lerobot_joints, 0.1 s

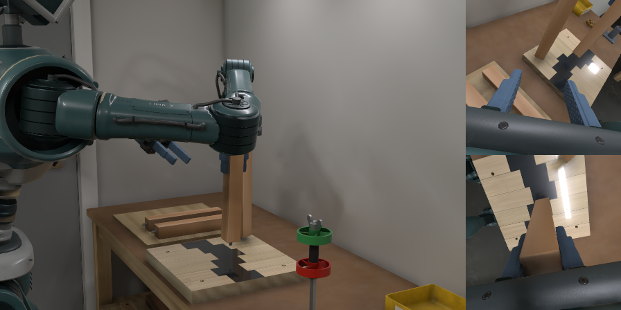R joints 83 26 -73 93 -94 101 -24, 472 -78 245, -1 6 -100, 100 0 -1, 34. L joints 15 64 -18 114 -79 50 -31, 459 217 211, 42 -74 -52, -81 -56 15, 58. Torso joints 439. Base. Camera -153 -1319 549, 44 88 -20, 89 -45 0
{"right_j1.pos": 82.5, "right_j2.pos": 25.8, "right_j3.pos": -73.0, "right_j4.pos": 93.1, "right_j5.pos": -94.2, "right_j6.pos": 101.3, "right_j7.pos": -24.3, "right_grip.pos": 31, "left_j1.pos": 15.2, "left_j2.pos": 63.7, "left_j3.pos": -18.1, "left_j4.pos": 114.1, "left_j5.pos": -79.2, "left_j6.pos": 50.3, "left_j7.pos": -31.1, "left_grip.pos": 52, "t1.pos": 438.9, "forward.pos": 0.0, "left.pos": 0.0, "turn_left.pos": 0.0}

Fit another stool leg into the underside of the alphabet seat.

{"right_j1.pos": 82.9, "right_j2.pos": 29.2, "right_j3.pos": -73.7, "right_j4.pos": 88.7, "right_j5.pos": -95.5, "right_j6.pos": 101.8, "right_j7.pos": -32.1, "right_grip.pos": 0, "left_j1.pos": 15.2, "left_j2.pos": 67.2, "left_j3.pos": -20.4, "left_j4.pos": 117.0, "left_j5.pos": -88.3, "left_j6.pos": 46.9, "left_j7.pos": -17.3, "left_grip.pos": 52, "t1.pos": 439.0, "forward.pos": -0.1, "left.pos": 0.0, "turn_left.pos": 0.0}
